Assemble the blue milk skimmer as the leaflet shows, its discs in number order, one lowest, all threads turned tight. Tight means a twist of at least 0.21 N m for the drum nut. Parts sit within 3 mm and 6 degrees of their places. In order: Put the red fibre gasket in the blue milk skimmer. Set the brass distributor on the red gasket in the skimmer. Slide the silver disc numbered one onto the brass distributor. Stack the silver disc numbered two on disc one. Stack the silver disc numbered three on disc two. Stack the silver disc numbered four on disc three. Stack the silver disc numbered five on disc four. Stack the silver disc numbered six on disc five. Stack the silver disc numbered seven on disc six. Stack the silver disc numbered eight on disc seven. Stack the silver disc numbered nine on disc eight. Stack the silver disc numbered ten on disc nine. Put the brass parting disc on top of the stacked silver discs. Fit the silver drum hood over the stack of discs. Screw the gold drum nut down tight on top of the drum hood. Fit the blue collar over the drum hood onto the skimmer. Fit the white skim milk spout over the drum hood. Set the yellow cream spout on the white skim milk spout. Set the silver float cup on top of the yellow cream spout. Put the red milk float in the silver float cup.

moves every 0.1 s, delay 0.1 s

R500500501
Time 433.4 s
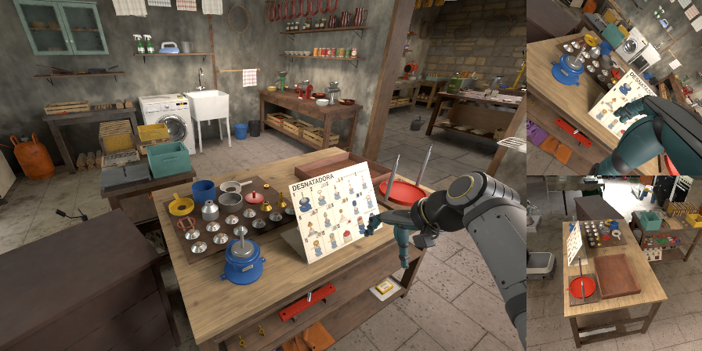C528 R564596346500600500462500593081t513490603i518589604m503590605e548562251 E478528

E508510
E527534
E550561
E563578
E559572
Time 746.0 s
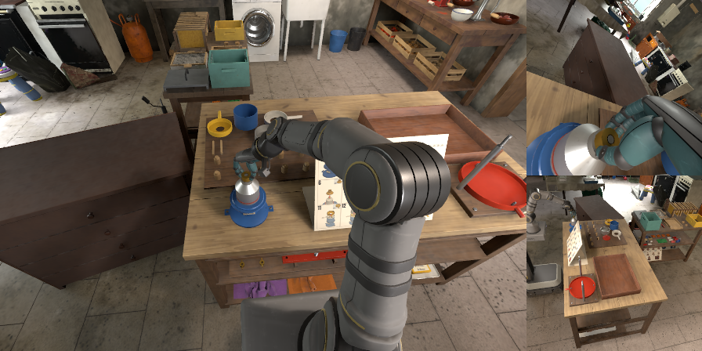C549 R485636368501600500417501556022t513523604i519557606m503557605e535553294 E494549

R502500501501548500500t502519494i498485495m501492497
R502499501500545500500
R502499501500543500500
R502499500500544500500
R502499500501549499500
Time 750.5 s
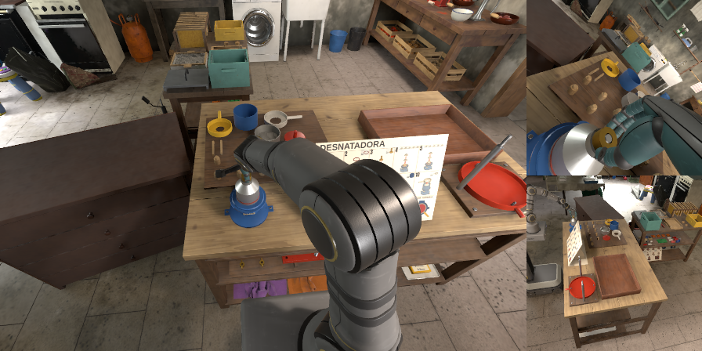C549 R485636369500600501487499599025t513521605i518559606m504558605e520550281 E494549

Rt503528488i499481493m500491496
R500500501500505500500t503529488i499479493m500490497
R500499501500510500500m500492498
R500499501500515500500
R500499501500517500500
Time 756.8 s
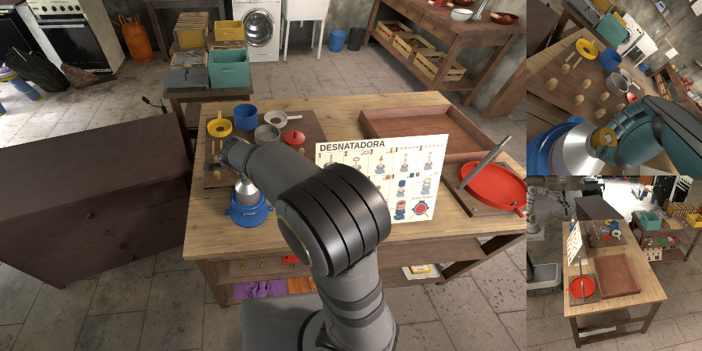C549 R485636369500600500522500598021t512523604i517557605m504556604e514552281 E494549

R501500500500517500500
R501500501500517500500t504524491i500484495m500494498
R501500501500517500500t505520493i499487496m500495498
R501500501500517500500t506523492i499485495m500494498
R501500501500517500500t508526490i498483494m500493498
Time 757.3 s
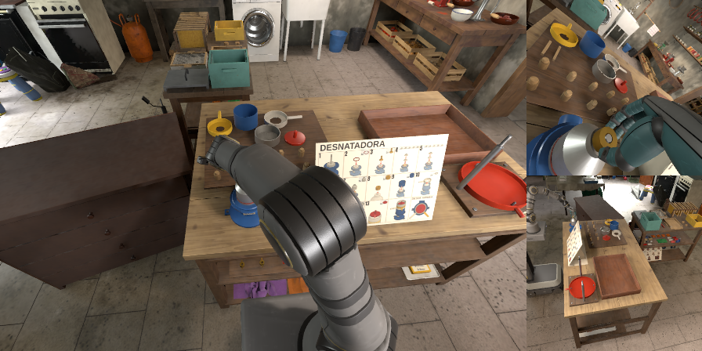C549 R485636369500600500545500589020t509523604i518557605m504555604e509553282 E494549

R501500501500517500500t509529488i499481493m500492497
R501500501500517500500
R501500501500517500500t511528488
R501500501500517500500t512528488
R501500501500517500500
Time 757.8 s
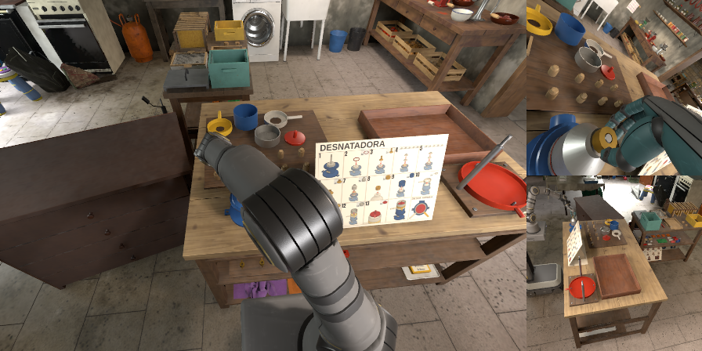C549 R485636369500600500564500577018t507524603i520556605m503554604e505556283 E494549

R500499501500517500500
R500499501500517500500t515528488
R500500501499517500500
R500500501499513500500
Rt517527488i496481493m501495498
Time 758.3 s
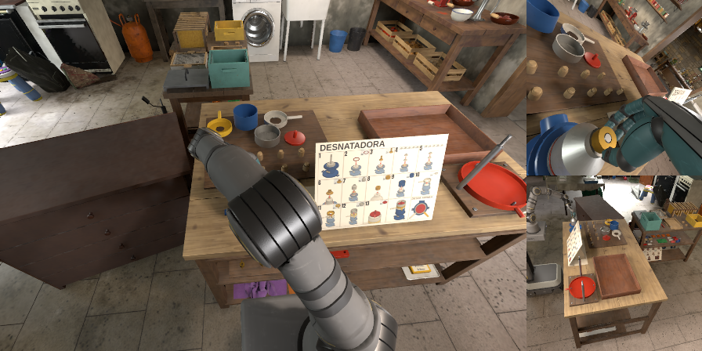C549 R485636368501600500580499560017t506525603i521556605m503553604e500560286 E494549

hold
Rt520526488
Rt518525489i499482493m500499500
hold
Rt511515495i500489497
Rt502503500i500498500
Rt500499500i500501500m500501500
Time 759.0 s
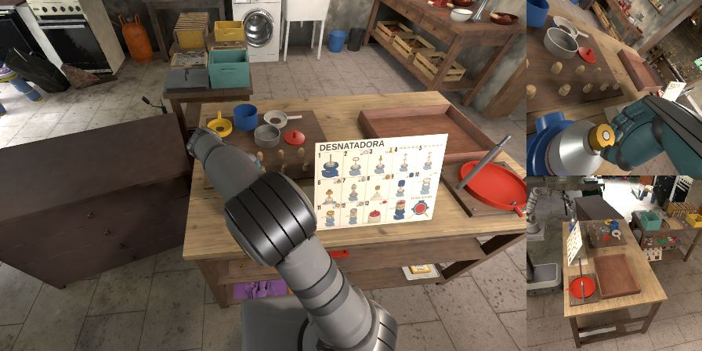C549 R485636368501600499583499556015t509526603i516556605m504551603e499561287 E494549

Rt501499500i500501500m500502500
Rt502499500i500502500m500502500
Rt502499500i500502500m500502500
Rt504493500i501507500m500507500
Rt506492501m501510501
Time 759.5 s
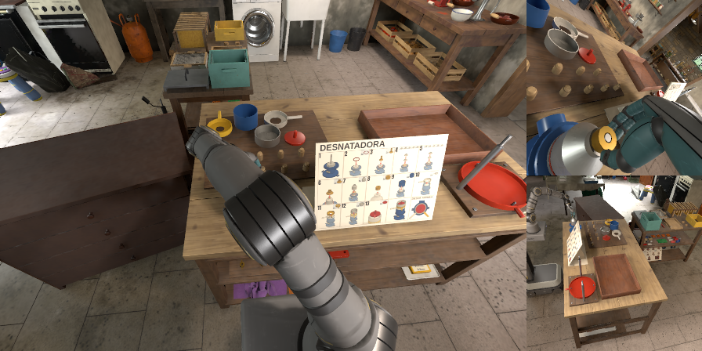C549 R485636368501600500583500556022t506522603i516559605m503554604e499561287 E494549

Rt507492501i501503500m501510501
Rt503497501i501499500m500505501
R501499501500494500500t501500500m500501500
R501499501500480500500m499499500
R501499501500465501500
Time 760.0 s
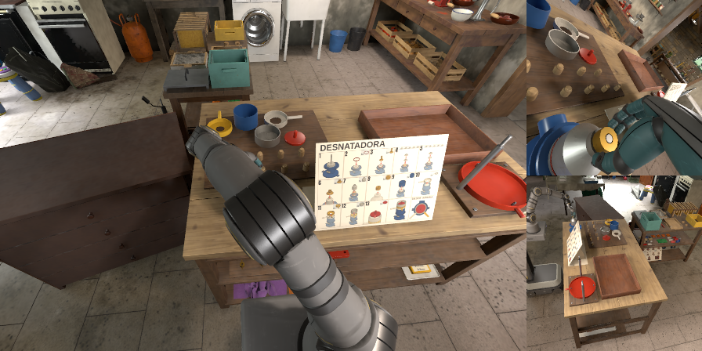C549 R485636369501600500582500557037t513514604i517564605m504564605e499561287 E494549

R502499500500455501500
R502500499500451501500
R501500499500450500500
R500500499501455500500
R501499500501470500500
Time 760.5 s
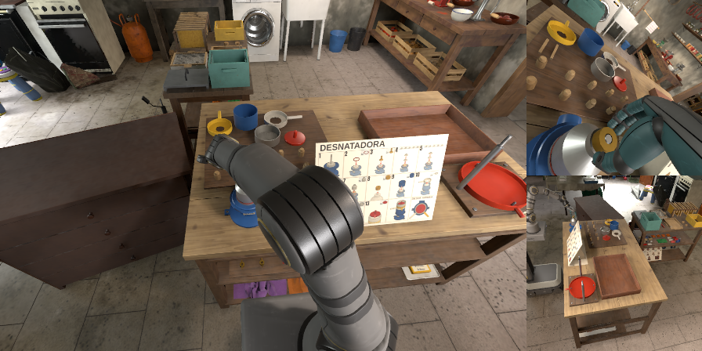C549 R485636369500600499538500592036t513515604i518563605m503563605e510553282 E494549

hold
R501499501
hold
hold
Rt500501500i500499500
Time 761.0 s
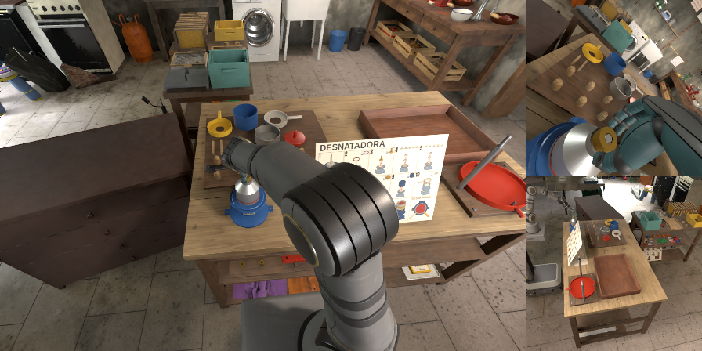C549 R485636369501600501513499599036t513515604i518563605m503563605e515551280 E494549

Rt500507500i500493500m500494500
Rt500509500i500492500m500492500
Rt500506499i500496499m500498500
Rt501515496i500491497m501497499
Rt502525491i499483495m501495498
Rt503528489i499481493m501493497
R501499501500504500500t503528489i499479493m500491497
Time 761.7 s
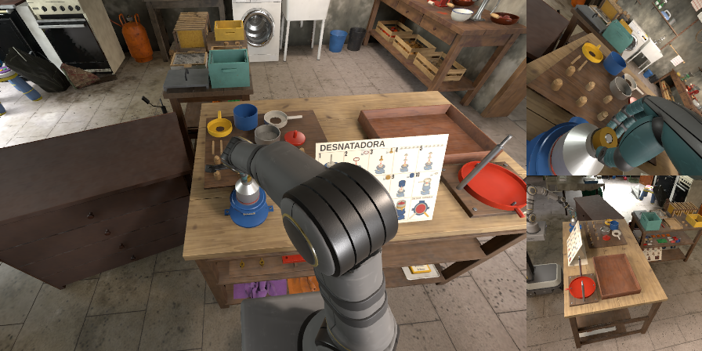C549 R485636369500600500513500599023t513522604i518558605m504557604e515551281 E494549

R501499501500509500500t503528488i500478492
R501499501500514500500
R500500501500516501500t503529488
R500500501500516500500
R501500501500516500500
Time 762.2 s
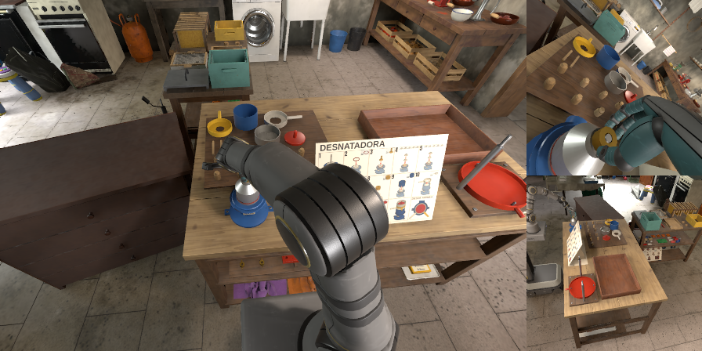C549 R485636369500600500525500597020t512523604i521557605m503555604e513552281 E494549

R501500500500517500500
R501500501500517500500
R501500501500517500500t508529488
R501499501500517500500t508524491i496484494m500496499
R501499500500517500500t509522492i496485495m500497499
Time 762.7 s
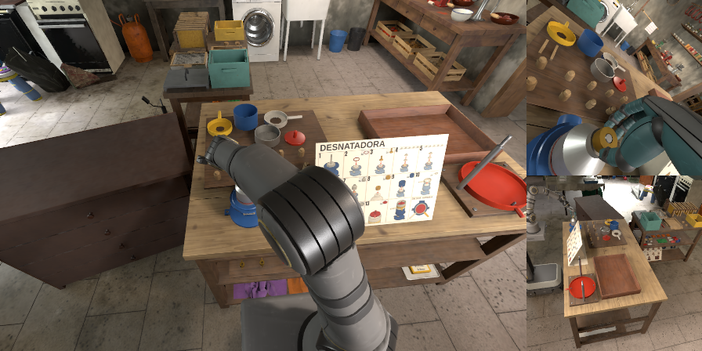C549 R485636369500600500547500588019t509523603i521556605m503554604e509554282 E494549

R501500501500517500500t510525491i496483494m500496499
R500500501500517500500t511527489i497481493m501495498
R500500501500517500500t512529488i498480493m501494498
R501500501500517500500t513529488
R501499501500517500500t515529488
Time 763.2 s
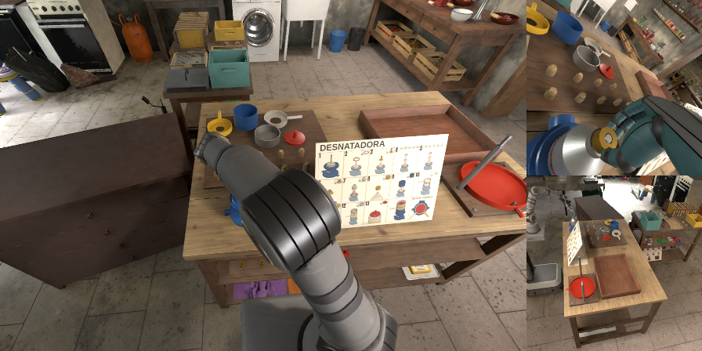C549 R485636369501600500566499575019t507524603i519556605m504555604e504557284 E494549

R500500501500517500500
R500500501499517501500
R500500501499513501500t517527488i496480492
hold
R500500502500504500500t519525489i495481492m500495498
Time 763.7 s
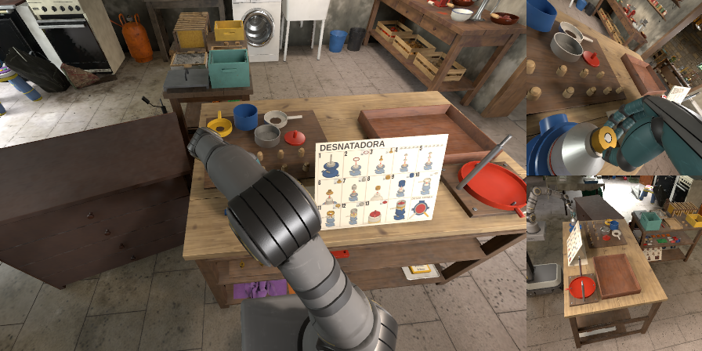C549 R485636368500600500581500559017t505526603i522555605m504554604e500560286 E494549

hold
Rt520524490i495482493
Rm500498499
Rt511515495i500489496
Rt500502500i501498500m500501501
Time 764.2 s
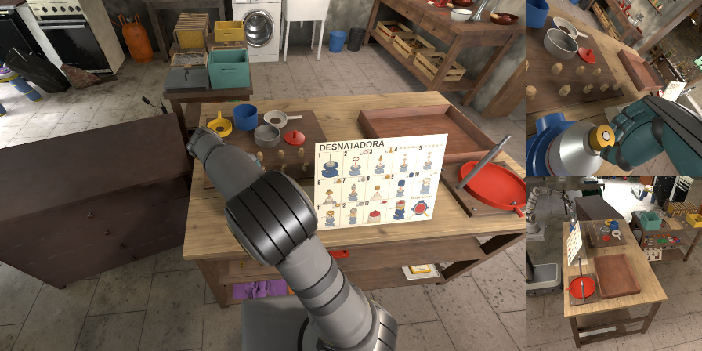C549 R485636368501600500583499556016t509526603i516556605m504551603e499561287 E494549

Rt498499500i501501500m500502501
Rt500498500i501501500m500503500
Rt501498500i501502500m500503500
Rt502498500i501502500m500503500
R500499501t504493500i501507500m500507501
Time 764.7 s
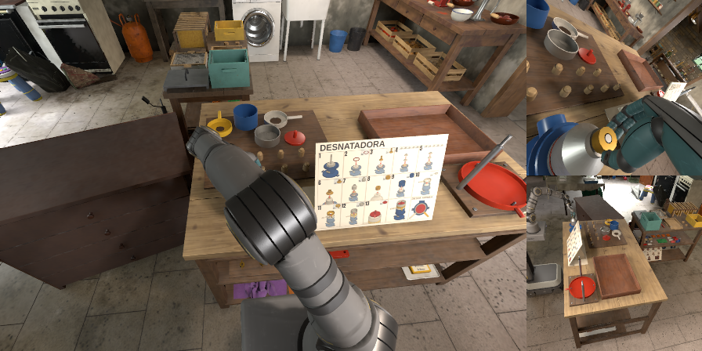C549 R485636368500600500583500556022t505522603i517559605m503555603e499561287 E494549

Rt507492501i500506500m500509501
Rt508493501i500503500m500508501
Rt504498501i500499500m500503501
R501500500500498500500
R501500500500494500500i500499500m500499500
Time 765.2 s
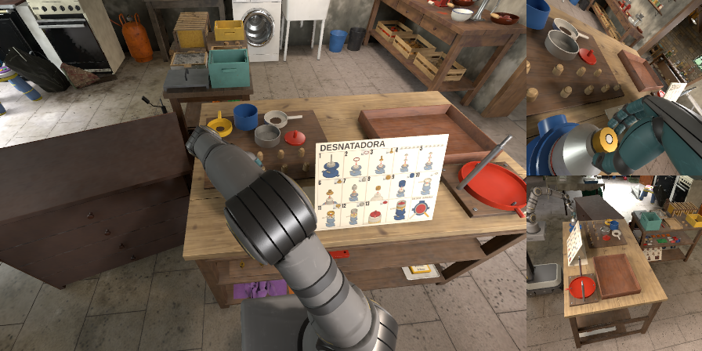C549 R485636369500600500583500556038t513514604i518564605m503565605e500561287 E494549

R501500500500489500500t500501500m500499500
R501499500500484500500
R501499501500481500500
R500500501500480500500
R500500500500480500500
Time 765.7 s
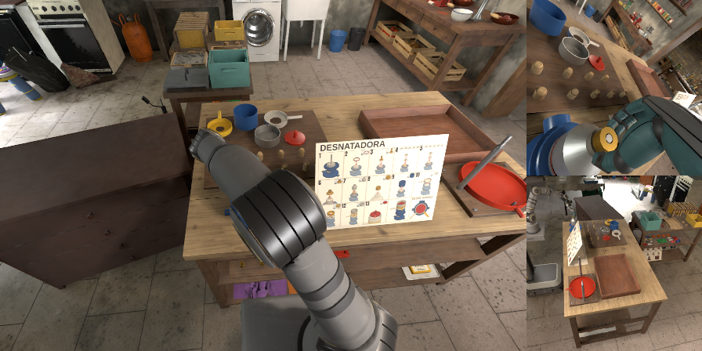C549 R485636369501600500573499568036t513515605i518563605m503563605e502558285 E494549

R500500500500480500500
R500499500500479501500
R500500500500479501500
R500499501500480500500
R500499500500483500500
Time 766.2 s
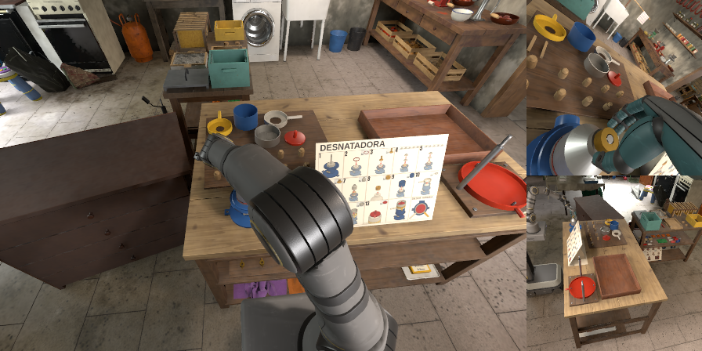C549 R484636369500600500551500586036t513515605i518563605m503563605e507555282 E494549

R500499501500487500500
R501500500500492500500
hold
hold
hold
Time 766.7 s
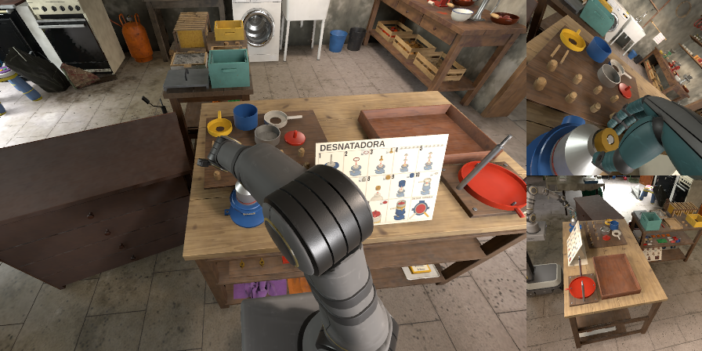C549 R484636369501600500535499594036t513515605i518563605m503563605e511553281 E494549

R500499501t500505500i500496500m500496500
R499499501t500510500i500490500m500490500
Rt500504500i500498500m500499500
R499500501t501514497i499491498m500496499
Rt502525490i499484494m500492496
